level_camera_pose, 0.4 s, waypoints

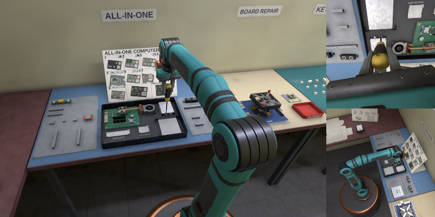R 43 607 848, 0 100 0, -93 0 -38, 31. Camera 786, 2 65 76, 100 -3 0
R511652462500600500407500462031

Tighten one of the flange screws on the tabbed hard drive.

R509652462500600500421500561021
